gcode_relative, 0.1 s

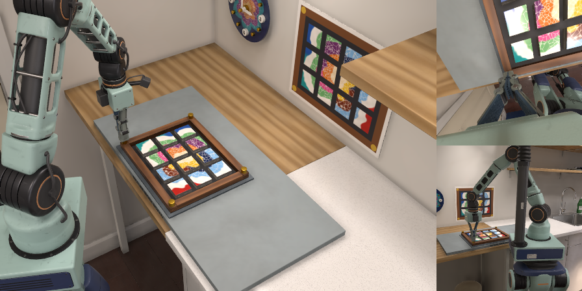R 191 389 73, 0 1 -100, 42 -91 -1, 0. Base. Camera 305 -756 1000, 11 75 -65, 99 -14 0

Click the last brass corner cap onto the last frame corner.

G91 G1 X0.0 Y0.1 Z-2.3
